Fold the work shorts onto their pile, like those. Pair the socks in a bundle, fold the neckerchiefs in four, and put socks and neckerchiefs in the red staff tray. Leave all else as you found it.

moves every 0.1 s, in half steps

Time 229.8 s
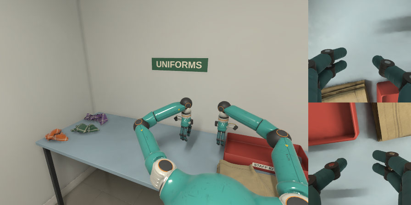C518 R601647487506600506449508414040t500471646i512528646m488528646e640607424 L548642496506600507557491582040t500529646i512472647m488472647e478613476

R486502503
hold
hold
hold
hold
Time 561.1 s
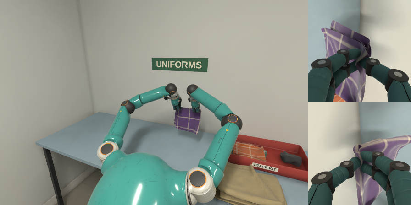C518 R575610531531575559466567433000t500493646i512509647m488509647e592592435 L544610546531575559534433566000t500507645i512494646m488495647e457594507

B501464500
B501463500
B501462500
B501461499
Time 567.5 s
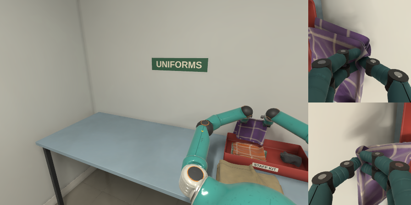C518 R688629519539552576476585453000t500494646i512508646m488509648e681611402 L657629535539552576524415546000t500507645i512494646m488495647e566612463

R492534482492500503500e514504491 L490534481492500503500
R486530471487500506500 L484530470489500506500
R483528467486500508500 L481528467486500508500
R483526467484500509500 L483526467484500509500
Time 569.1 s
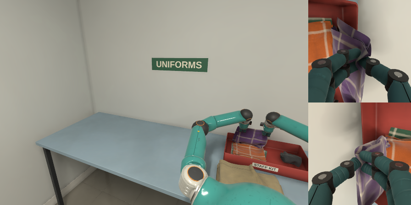C518 R682643507533569564469572438000t500494646i512508646m488509648e686611399 L651642522533569564532428562000t500507645i512494646m488495647e561613465

hold
hold
hold
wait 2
R499494497503500499500 L498498499
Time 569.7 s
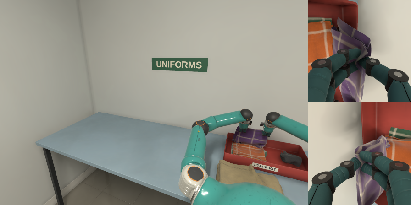C518 R681642507533569564469572438000t500494646i512508646m488509648e686611399 L651642522533569564532428562000t500507645i512494646m488495647e561613465

R498488495 L497494497503500499500
R495482491505502498500 L496488494505500498500
R492478488508502497500 L495486491506500496500
R492478486508500497500 L495484491506500496500
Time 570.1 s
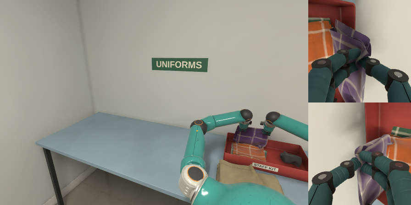C518 R680638505535566567470575442000t500494646i512508646m488509648e687609397 L650640521534566567530425559000t500507645i512494646m488495647e559612466

R494476487505500498500 L497484492508500497500
R494478489505500498500 L496486494
R493480491505500498500 L496490494505498498500e490488498
R497486492503500497500 L497492497
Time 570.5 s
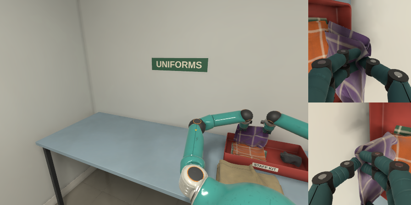C518 R679634503536562570471578445000t500494646i512508646m488509648e689608395 L650637520535562570528422556000t500507645i512494646m488495647e557610466

R498490495503500499500 L499494497503500499500
hold
hold
hold
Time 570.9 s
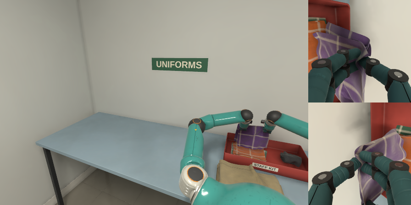C518 R679633502536562570471579445000t500494646i512507646m488509648e690607394 L650636520535562570528421555000t500507645i512494646m488495647e556610466

hold
hold
hold
hold
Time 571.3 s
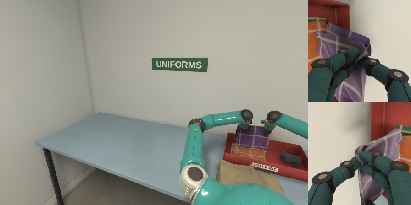C518 R679633502536562570471579445000t500494646i512507646m488509648e690607394 L650636520535562570528421555000t500507645i512494646m488495647e556610466

hold
hold
hold
hold
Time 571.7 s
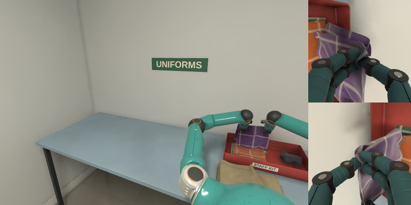C518 R679633502536562570471579445000t500494646i512507646m488509648e690607394 L650636520535562570528421555000t500507645i512494646m488495647e556610466

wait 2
R503498503 L504498506
R505498509502502501500 L508496514502502501500
R509498514504502501500 L513494522504504501500
R512498520506504502500 L514494529506504502500
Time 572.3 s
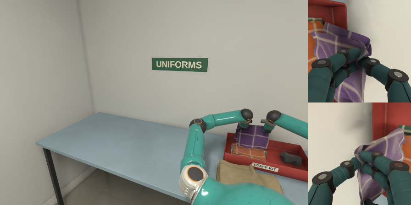C518 R679633504536561570471579446000t500494646i512507646m488509648e689608395 L651636522536561570529421554000t500507645i512494646m488495647e558610465

R512498520506504502500 L515494532505504504500
R510498519506504502500 L517494533507504505500
R510498519507504505500 L518494531507504503500
R510498517509506506500 L518496531509506504500
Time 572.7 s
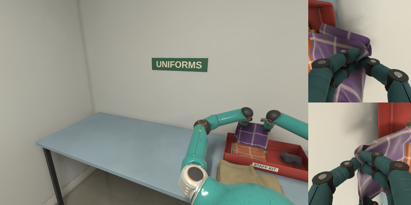C518 R682632508537559572468580450000t500494646i512507646m488509648e687609397 L655634528536560572533420550000t500507645i512494646m488495647e564611464

R506500513509506506500 L515504523509508506500
R502502507508508507500 L511512515508508507500
R498504499504506506500 L505522504504506506500
R495506491499502504500e501492498 L500530496500502506500
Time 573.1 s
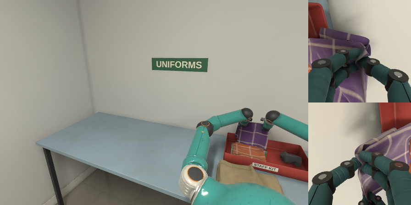C518 R683632510538557573461581457000t500494646i512507646m488509648e686610398 L657636533538557573539419544000t500507645i512494646m488495647e567613463

R491506486494500504500 L495532490496500505500
R488506480491500505500 L493530484492500503500
R489508479491500505500 L489526479490500505500
R489506479492500503500 L486520475490498505500
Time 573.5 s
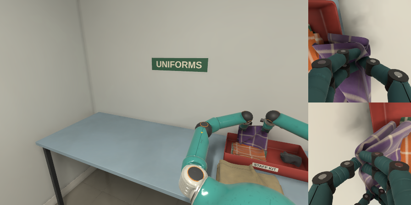C518 R680635507536562570458577453000t500494646i512507646m488509648e687609397 L656643529536562570542423547000t500507645i512494646m488495647e565615464

R490506477492500503500 L486514475492498503500
R489506479493500502500 L487510478495500502500
R493504484495500502500 L490506483495500502500
R495502490 L492504488
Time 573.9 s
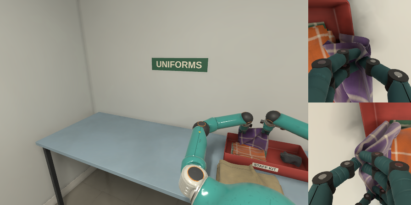C518 R678636502535566567457574449000t500494646i512507646m488509648e688608396 L654645524534566567544426551000t500507645i512494646m488495647e562614465

R498502495497500501500 L496500494497498501500
hold
R500498500
hold
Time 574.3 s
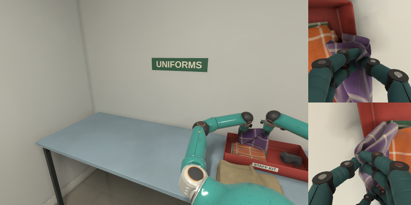C518 R678636502534567566456573448000t500494646i512507646m488509648e689608396 L653645523533567566544427552000t500507645i512494646m488495647e562614465

hold
hold
R498504493497498501500 L498504495497500501500
R497508486495498502500 L492506486495500502500
R495512479492498503500 L490510477490498503500
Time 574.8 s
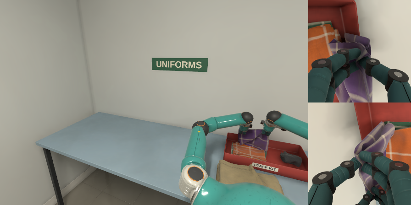C518 R677637500533569565456572446000t500494646i512507646m488509648e689608395 L652646521533569564544429554000t500507645i512494646m488495647e561614465

R493516474488498504500 L488512471488498504500
R492520471486498503500 L486514469488498504500
R491522473488496504500 L485516468487498506500
R493524474487496506500 L486516469485498505500
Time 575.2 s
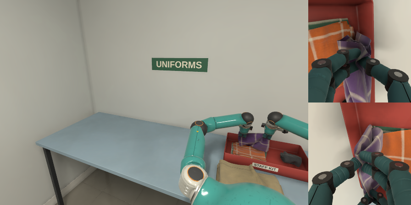C518 R675642494529575559456565438000t500494646i512507646m488509648e691608393 L649650514530576558545435561000t500507645i512494646m488495647e559614466

R493526474485498505500 L488518471485498505500
R493526474483498506500 L488520471484496507500
R491526475482496508500 L487522473484496509500
R492528477482496508500 L489522474482498508500
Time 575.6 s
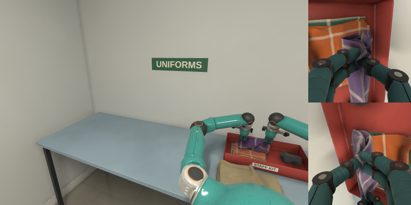C518 R673648488524584549454555430000t500494646i512507646m488509648e692610393 L647654508524584549547445570000t500507645i512494646m488495647e559614466

R494530478482498508500 L488524476482498508500
R493530480482498508500e500504500 L488526476482498508500
R493530480483498506500e497500503 L490526477483498506500
R495530481483498506500 L489524479482496508500
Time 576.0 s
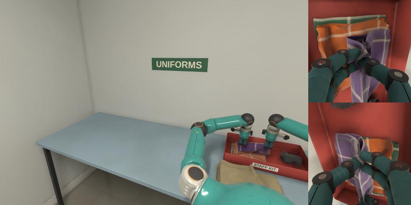C518 R672655483519590538453543423000t500494646i512507646m488509648e692611393 L644660502519591538548458577000t500507645i512494646m488495647e560616466

R494532483482498508500 L489524479482496508500
R496534483481496510500 L489524479481498510500
R496534483479496509500 L489524479481498510500
R495534485479496509500 L491524479479496509500
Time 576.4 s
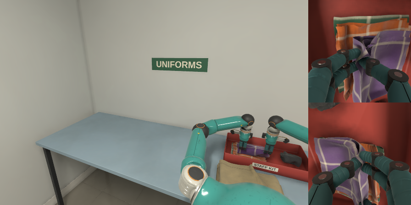C518 R671662479512596525453527416000t500494646i512507646m488509648e691614395 L642665497512596525549473583000t500507645i512494646m488495647e562618466

R495534485479496509500 L490522481479496509500
R496530488482498508500 L491520484482496508500
R495526490484498507500 L492518486484498507500
R497520492489498506500 L494514489489498506500
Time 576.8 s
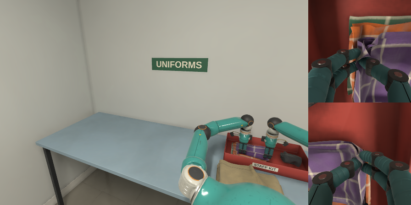C518 R669668476506599512453514413000t500494646i512508646m488509648e689618398 L640670493507599512548486587000t500507645i512494646m488495647e565620466

R498514495491498505500 L496510494491498505500
L499506497
R500502500
hold
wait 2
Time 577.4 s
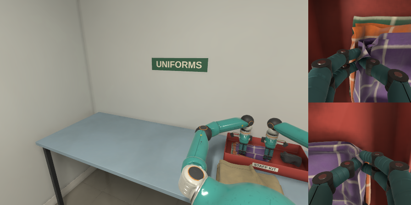C518 R669670476504599510453511412000t500494646i512508646m488509648e689619399 L639671493505599509547490587000t500507645i512494646m488495647e566621465

R504510501506500496500t500514493i500491496 L498506499508500497500t500487494
R503516503512500492500t500506495i500497498m500494496 L499512497513498494500t500494496i500504497m500505496e477496508
R501512503t500492499i500507500m500505499 L499510497509498495500t500507499i500492499m500492499
Rt500483499i500514500m500513499 Lt500516500i500484500m500483500
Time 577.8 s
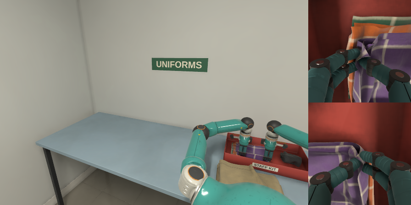C518 R670672476508599515454517413001t500492645i512510646m488510646e691619397 L639672492508598516546483587000t500509644i512491645m488492646e563621466

Rt500481501i500516501m500515500 Lt500518501i500483501m500482500
Rt500487501i500511501m500511500 L501500498t500513501i500488501
Lm500494500
Rt500499500 Lt500501500
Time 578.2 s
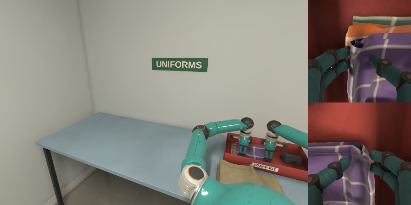C518 R670672476508599515454517413030t500476646i512523647m488523646e691619397 L639672492508598515546483587030t500524646i512477647m488477646e562621466

hold
hold
R500486500 L500484500
R499468497502500501500 L498466499
R498448495 L496446499500502500500
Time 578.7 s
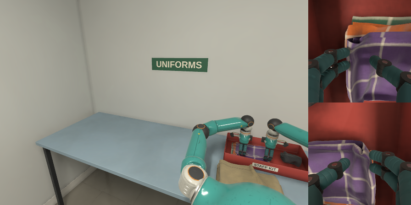C518 R670667476508598516454517413030t500476646i512523647m488523646e691618397 L639667492508599515546483587030t500524646i512477647m488477646e562619466

R499436491 L494434498
R501430486e498460488 L486428497502506501500
R504432478 L476432495501512503500
R506438468501498498500 L464436492501514503500
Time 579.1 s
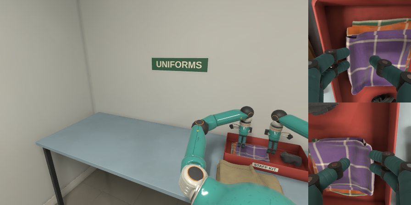C518 R670654473508598516454518413030t500476646i512523647m488523646e691610395 L636654491508598516551483584030t500524646i512477647m488477646e561612465

R510446459 L454444491501512503500
R513450451 L445452491501512503500
R514456448 L441458492501512503500
R513466449 L445466491499510502500
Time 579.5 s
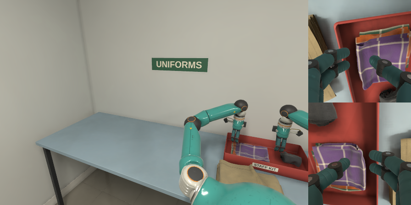C518 R673643463508598516455519413030t500476646i512523647m488523646e696606387 L625643489508598516559482579030t500524646i512477647m488477646e550607466

R511474455 L451474494499508502500
R511482468 L461482495499506502500
R507488477 L472488495499504502500
R503496488
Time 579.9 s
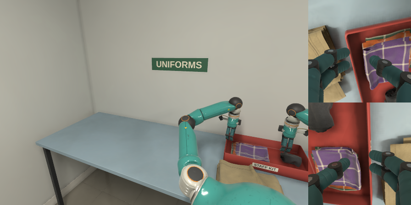C518 R675639455508598516455518413030t500476646i512523647m488523646e700604381 L616639488508599515563483576030t500524646i512477647m488477646e542605467

R501498496500498500500 L496498500
L500500500500500500500
hold
Rt500496500i500504500m500504500 L498500499t500504500i500496500m500496500
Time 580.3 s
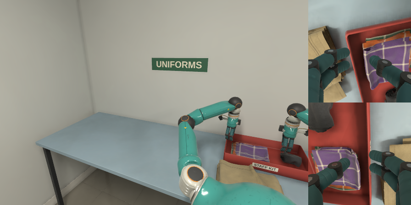C518 R675639455508598517455518412030t500476646i512523647m488523646e700604381 L616638488508599515563483576030t500524646i512477647m488477646e542605467

R500496494t500487500i500513500m500512500e500492494 L490496498499500497500t500513500i500488500m500487500
R500490485t500479500i500521500m500520500e503488486 L478490496498500493500t500521500i500480500m500479500
R498480473t500474500i500526500m500526500 L465482491498500488500t500526500i500474500m500474500
R496476466501500498500t500473500i500528500m500528500 L456476487497500486500t500527500i500472500m500472500
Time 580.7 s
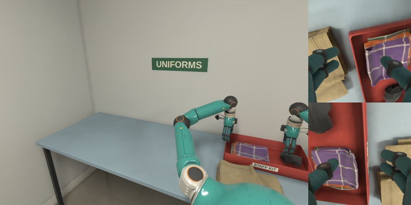C518 R675636452508598516455518412066t500457646i512541647m488541647e701602378 L612636487513598514562481576066t500543646i512459647m488459647e535605467

R498474463503500499500t500472499i500528499m500525500 L451476487497500486500t500528500i500475500m500476500
R497474464t500476499i500520500m500525499 L451476487497500486500t500524499i500475499m500476499e433494491
R499476465t500483499i500514499 L451476487495500485500t500516499
R499476463501500498500t500493500i500509500 L451474487495502485500t500507499
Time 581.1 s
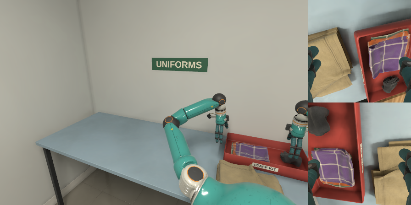C518 R674630443509598518456520413126t500425645i512570647m488573646e704600372 L600630484525596512559475577126t500574645i512427646m488427646e520605465

R497476464503500499500t500498500 L451476487495502485500m500497500
R497474464i500502500 L452476485496500488500
R498474463501500498500 L452476485496500488500
R499474463 L451476487495500485500
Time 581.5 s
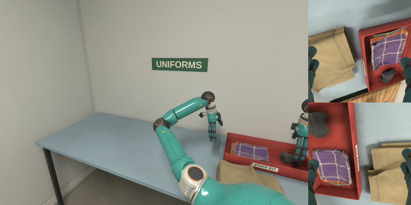C518 R674625436510598520456522413126t500425645i512574647m488574646e705598367 L591625481534594510557472577126t500575645i512426646m488426646e507606461

R497476464501500498500 L451476487495500485500
R497476464 L451476487497500486500
R497474464502500501500 L453476488497502486500
R497474464502500501500 L451476487495502485500
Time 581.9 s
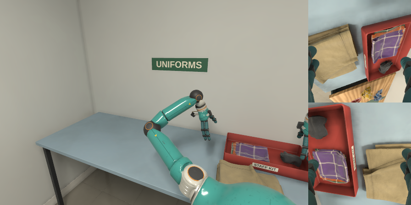C518 R673619427510597521456524413126t500425645i512574647m488574646e707596362 L579619478545589507554467578126t500575645i512426646m488426647e494607455

R497476464503500499500e502486473 L451476487495500485500
R499476465 L453478488497500486500
R498478467 L458478488496500488500
R498480471500500500500 L463482490495500490500
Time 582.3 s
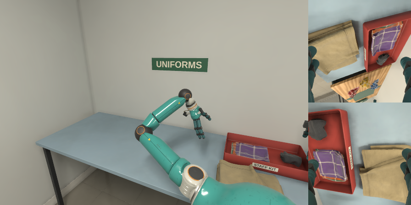C518 R672614420511597522456525414126t500425645i512574647m488574646e707594357 L570614475554584504550464579126t500575645i512426646m488426647e484608447

R499486480 L472486493497500492500
R499490487 L481490495498500495500
R500494494 L490496498
R501498498
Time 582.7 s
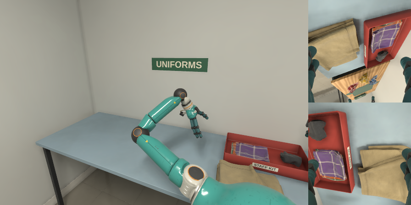C518 R672612417511597522456525414126t500425645i512574647m488574646e707593355 L566613474557582503549463579126t500575645i512426646m488426647e480609443

L500500500500500500500
hold
hold
hold
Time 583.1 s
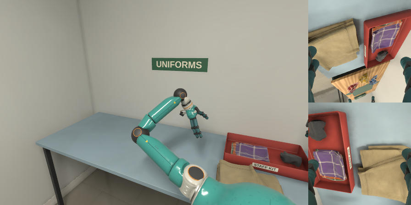C518 R672612417511597522456525414126t500425645i512574647m488574646e707593355 L566613474557582503549463579126t500575645i512426646m488426647e480609443

hold
hold
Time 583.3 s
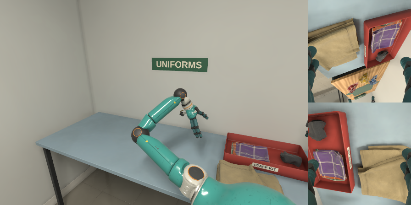C518 R672612417511597522456525414126t500425645i512574647m488574646e707593355 L566613474557582503549463579126t500575645i512426646m488426647e480609443

hold
hold
hold
hold
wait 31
done
